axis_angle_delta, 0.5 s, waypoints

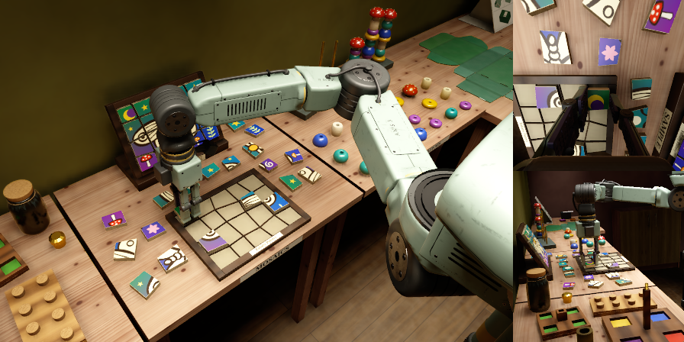R 682 119 740, 0 0 -100, 100 -6 0, 34. Base. Camera 151 433 1418, 52 -51 -69, -68 -73 3

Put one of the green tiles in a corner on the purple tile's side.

position: 0.0 -0.1 -1.3; rotation: 0.51 -0.04 0.86 0.2; gripper: 2.8
base: 0.0 0.0 0.0
